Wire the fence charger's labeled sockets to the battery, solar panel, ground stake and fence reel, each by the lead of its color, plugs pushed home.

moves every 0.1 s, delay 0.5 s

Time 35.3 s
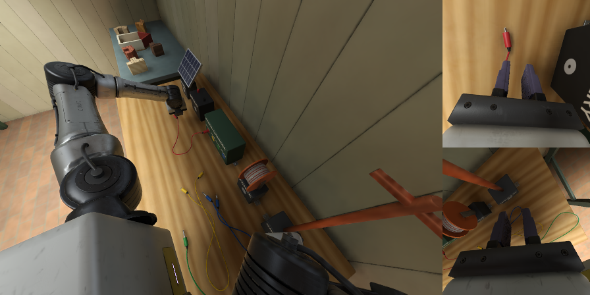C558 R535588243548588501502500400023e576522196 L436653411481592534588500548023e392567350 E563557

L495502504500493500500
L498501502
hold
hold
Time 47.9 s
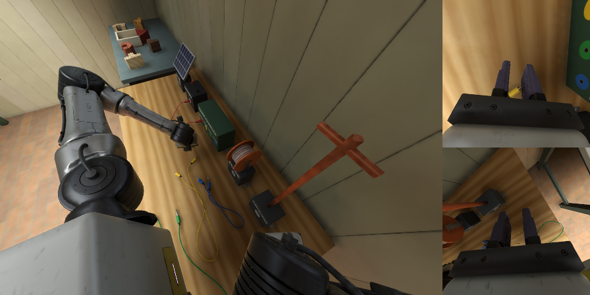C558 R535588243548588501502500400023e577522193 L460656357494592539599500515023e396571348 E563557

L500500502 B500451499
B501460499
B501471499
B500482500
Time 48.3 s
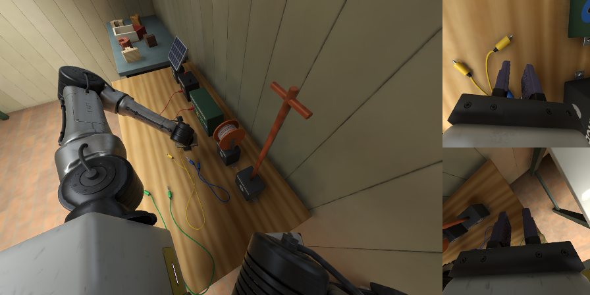C558 R535588243548588501502500400023e577522194 L460656357494592539599500515023e396571348 E563557

hold
hold
hold
hold
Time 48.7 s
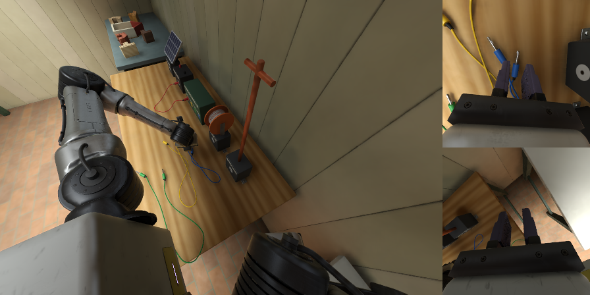C558 R535588243548588501502500400023e576522195 L460656357494592539599500515023e395571350 E563557

hold
hold
hold
L498501501500497500500
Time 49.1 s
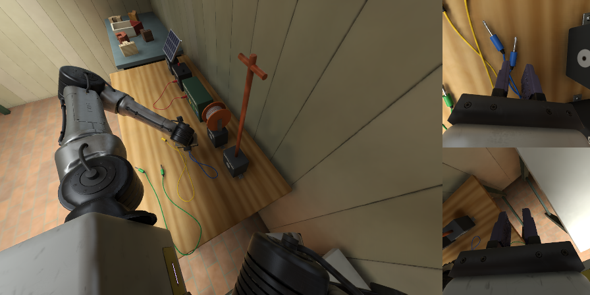C557 R535588243548588501502500400023e576522196 L460656357494592539599500515023e394571351 E563557

L496502502500493500500
L494504504500488500500
L492505505500484500500
L490506505500482500500
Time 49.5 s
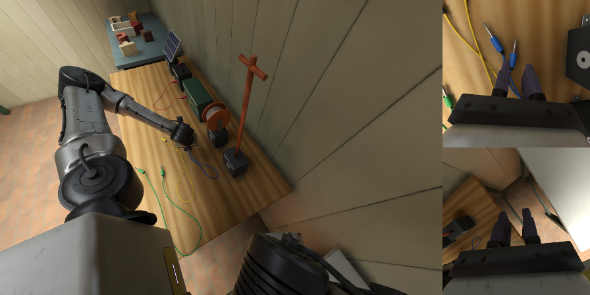C558 R535588243548588501502500400023e576522196 L460656357494592539599500515023e394571351 E563557

L490506505500481500500
L489506505500480500500
L490506506500480500500
L490507505500481500500
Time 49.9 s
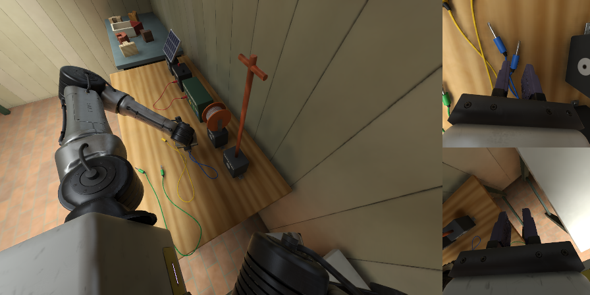C558 R535588243548588501502500400023e576522196 L458658358488592537595500530023e395571351 E563557

L490507505500482500500
L492511504500485500500
L494514503500489500500
L497515501500494500500
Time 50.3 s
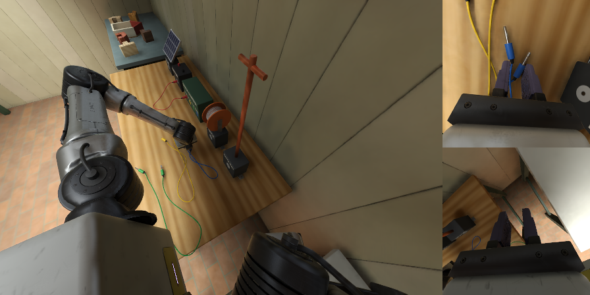C558 R535588243548588501502500400023e576522196 L453660361478592532583500556023e396572352 E563557

L499514500
L500509500
L500503500500500500500
hold
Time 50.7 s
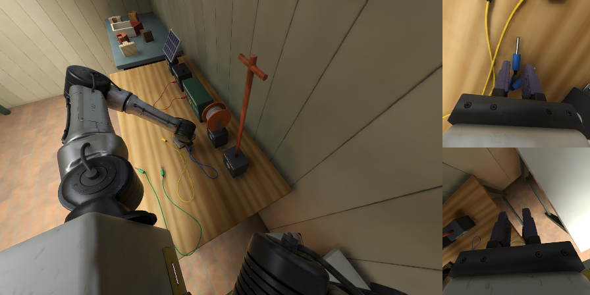C558 R535588243548588501502500400023e576522196 L450664362472592527570500572023e399572354 E563557

hold
L500502500500500500477
hold
hold
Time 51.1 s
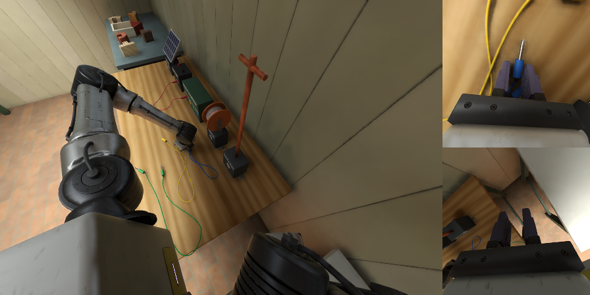C558 R535588243548588501502500400023e576522196 L450668362471592526567500574023e401573355 E563557

hold
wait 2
L500496500
L500487500
L500477502500503500500e483498489
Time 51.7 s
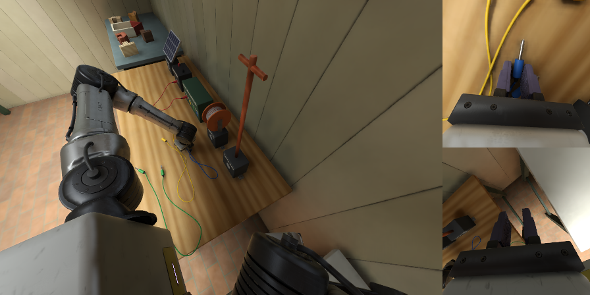C557 R535588243548588501502500400023e576522196 L450668362471592526567500574014e401573355 E563557

L500471506500507500500e478497486
L499474510500512500500
L498484513500516500500
L498492515500519500500
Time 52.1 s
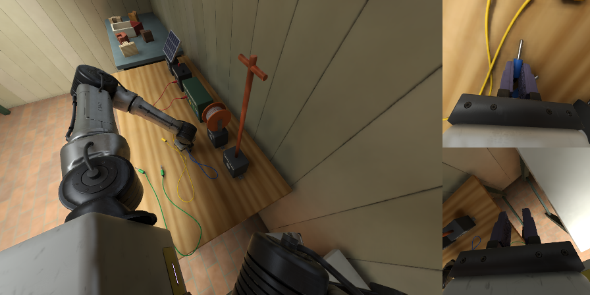C558 R535588243548588501502500400023e576522196 L450667362471592526567500574013e399572354 E563557

L499494515500520500500
L499494515501520500500
L499494515501519500500
L499494515500519500500
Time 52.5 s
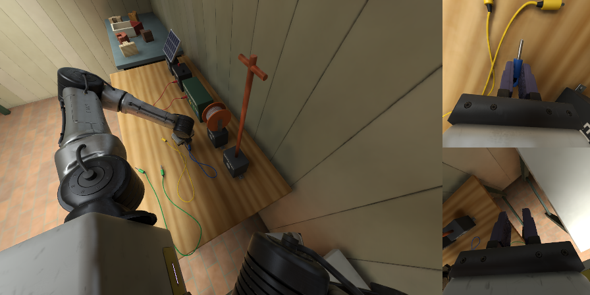C558 R535588243548588501502500400023e576522197 L450656365475592529576500565013e391571349 E563557

L499495515500519500500e489497491
L499495515500520500500e491499491
L499496514500520500500
L499496514500520500500
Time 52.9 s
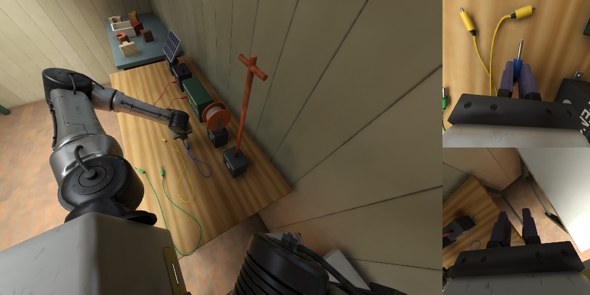C558 R535588243548588501502500400023e576522197 L449654372484592536591500541013e387569345 E563557

L499497515500519500500
L499498515500519500500
L499499514500520500500
L499500513500520500500
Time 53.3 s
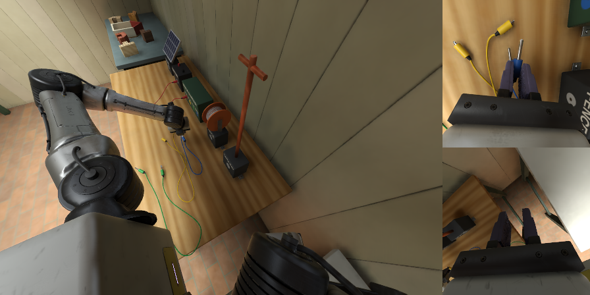C558 R535588243548588501502500400023e576522196 L449651378495592539599500513013e383567342 E563557

L499500514500519500500
L499501514500519500500e499498499
L499502514500520500500
L499502513501520499500
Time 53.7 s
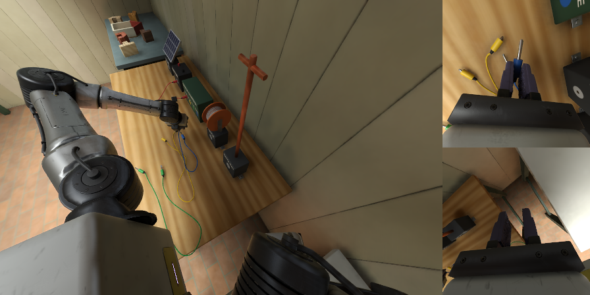C558 R535588243548588501502500400023e576522196 L448650385507592538598500481013e381565340 E563557

L499503513501520500500
L498504513500519500500
L498504513500519500500
L499503514500520500500
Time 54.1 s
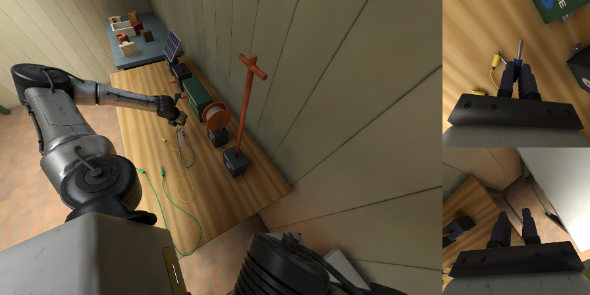C558 R535588243548588501502500400023e576522196 L448651390516592535591500458013e381563340 E563557

L499504513500520500500
L501505514500519500500
L504508514500518501500
L510509514500513501500
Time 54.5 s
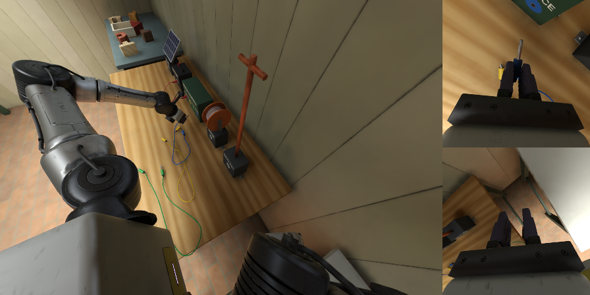C558 R535588243548588501502500400023e576522196 L447652396526592529575500434013e383561342 E563557

L514510511500506500500
L512507507
L506504503
hold
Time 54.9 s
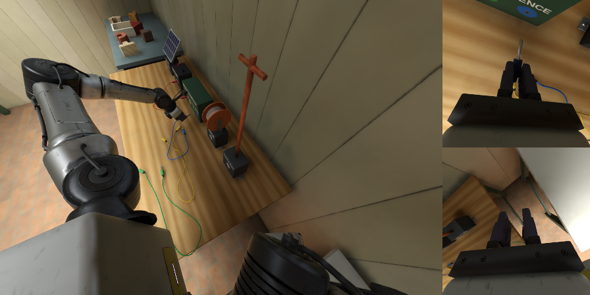C558 R535588243548588501502500400023e576522196 L447654402533592521554500416013e387564345 E563557

hold
hold
L503499502501501500500
L506499504
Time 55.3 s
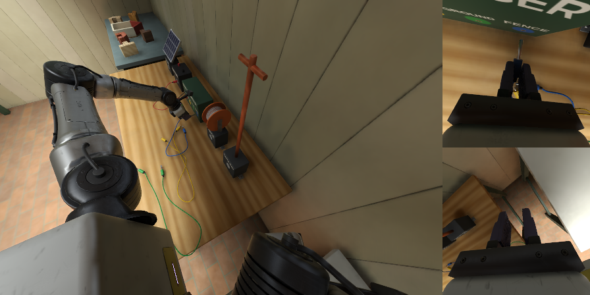C558 R535588243548588501502500400023e576522196 L452658406535592518546500411013e392567349 E563557

L509499505500501500500
L508500504
L505500503
L502500501
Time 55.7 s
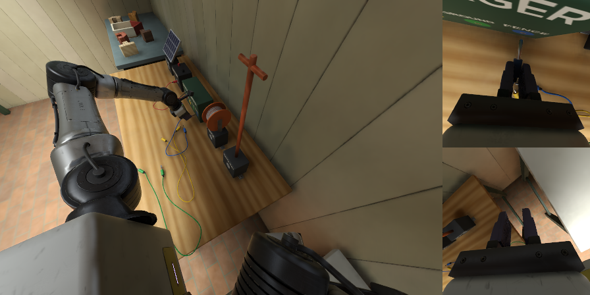C558 R535588243548588501502500400023e576522196 L452658406535592518546500411013e392567349 E563557

hold
hold
L503500502
L507500504
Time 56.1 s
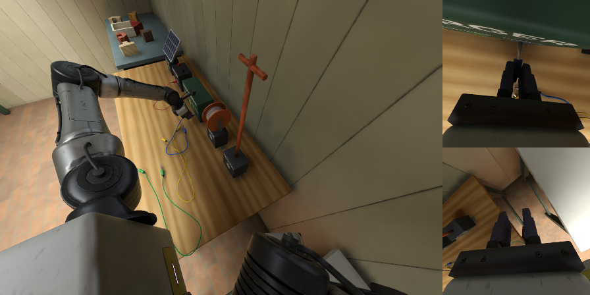C558 R535588243548588501502500400023e576522196 L456658407535592518545500411013e394568351 E563557

L509499505
L510499505501500499500
L512498506
L513497507501500498500
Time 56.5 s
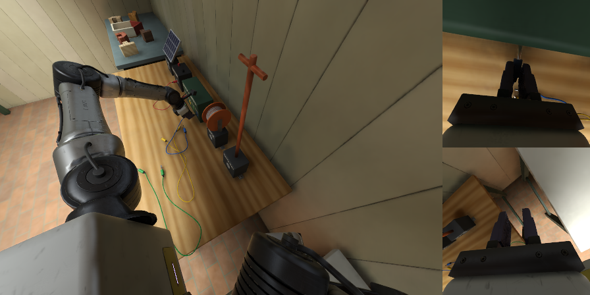C558 R535588243548588501502500400023e576522196 L456658408535592518545500411013e394568351 E563557

L515496508502500497500
L517495509503500496500
L516494509
L516493508502500496500
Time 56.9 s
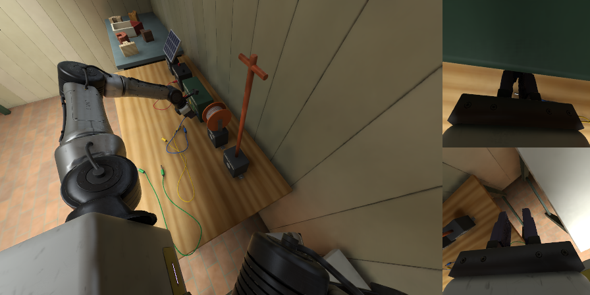C558 R535588243548588501502500400023e576522197 L459658409534592518545500411013e397568352 E563557

hold
hold
L510495505502500497500
L505497503501500498500
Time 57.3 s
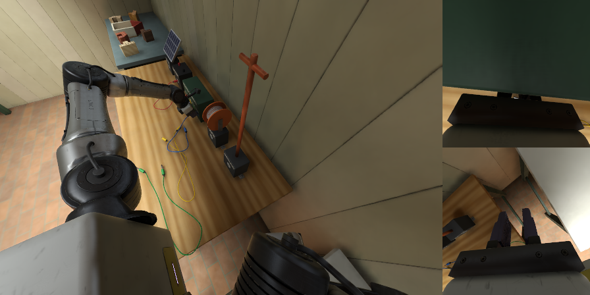C558 R535588243548588501502500400023e576522197 L461658410535592518545500411013e399569354 E563557

L501498501501500499500
L499499499500501500500
L499499499
L499499499500500500500
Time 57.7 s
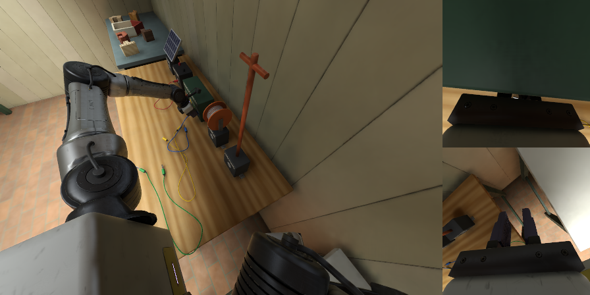C558 R535588243548588501502500400023e576522197 L461658410535592518546500411013e399569354 E563557

hold
hold
L498499499500501500510
hold
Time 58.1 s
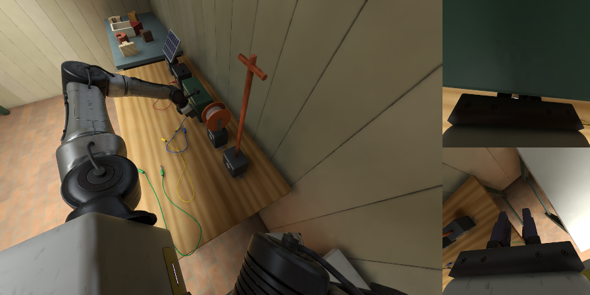C558 R535588243548588501502500400023e576522196 L460658410535592518545500411013e397569353 E563557

hold
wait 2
L501500500500500500500
L501499499
L497491498e491500496
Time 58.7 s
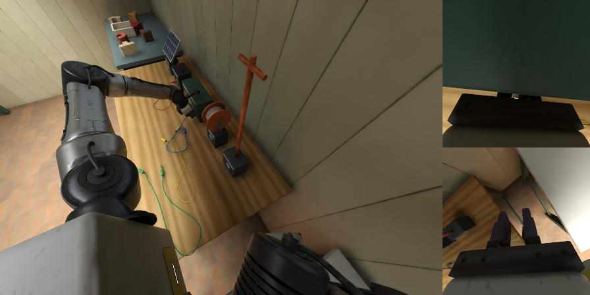C558 R535588243548588501502500400023e576522196 L460658410535592518545500411013e397569353 E563557

L493483496500499500500
L491483494500493500500
L492488492500488500500
L495494491500484500500
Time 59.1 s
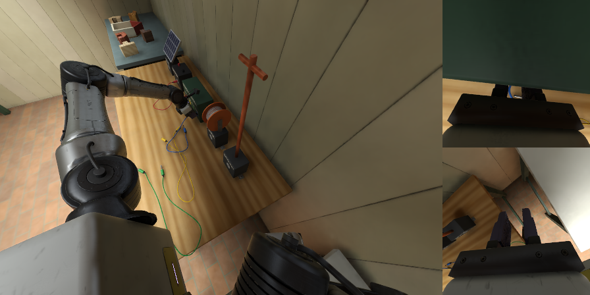C558 R535588243548588501502500400023e576522196 L460658410535592518545500411023e397569353 E563557

L496500491500481500500
L497503491500480500500
L496503491499480500500
L495502491499480500500
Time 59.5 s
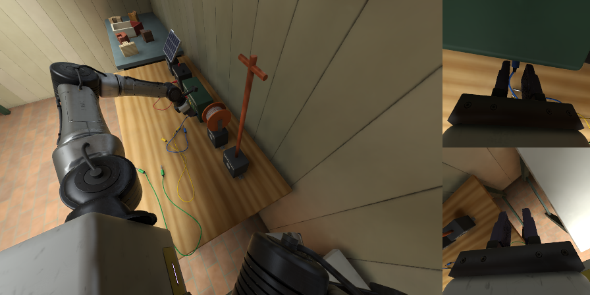C558 R535588243548588501502500400023e576522196 L457652408534592520551501414023e391567349 E563557

L496503491500480500500e497502498
L496503490500480500500e496504497
L496503490500480500500
L495503490500480500500
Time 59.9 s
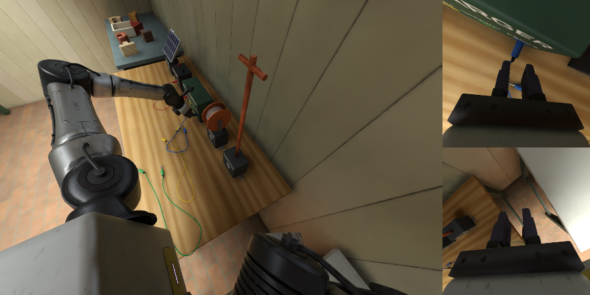C558 R535588243548588501502500400023e576522197 L455652404527592529572501431023e390564347 E563557

L496503490500480500500
L496503490500480500500
L496503490500480499500
L496503490500480499500
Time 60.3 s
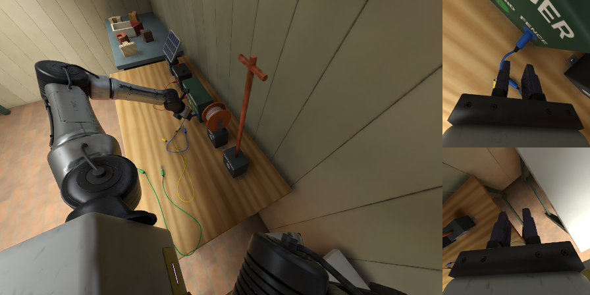C558 R535588243548588501502500400023e576522196 L454652400517592535589501454023e388565346 E563557

L496503490500480500500
L496503490499480500500
L496503490499480500500
L495502490500481500500
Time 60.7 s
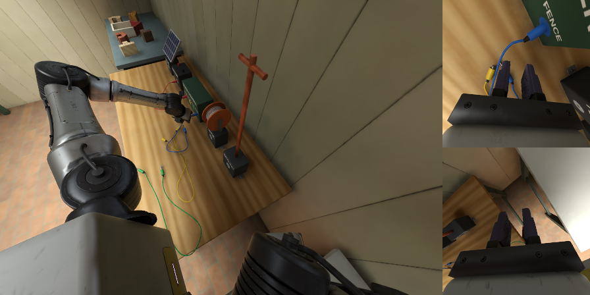C558 R535588243548588501502500400023e576522196 L452653396507592539598501482023e388565347 E563557

L496502491500483500500
L497502493500487500500
L498502496500491500500
L499501498
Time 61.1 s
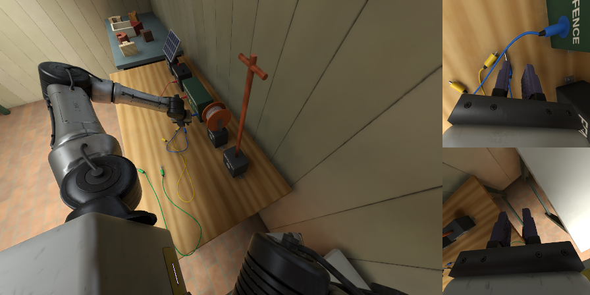C558 R535588243548588501502500400023e576522196 L450655391494592538599500515023e390566348 E563557

hold
hold
L501506497500499500500
L503514495500498501500
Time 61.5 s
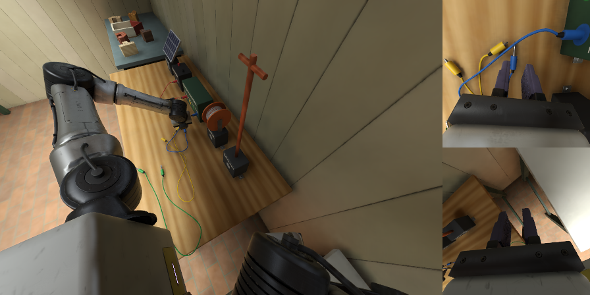C558 R535588243548588501502500400023e576522196 L448656388487592537594500534023e391567348 E563557

L503521494500497501500
L503524495500497500500
L501521497
L500515499
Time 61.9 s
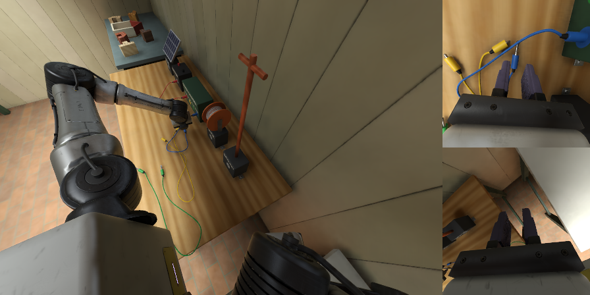C558 R535588243548588501502500400023e576522196 L448656388487592537594500535023e391567349 E563557

L498508504
L497504507
L498502506
hold
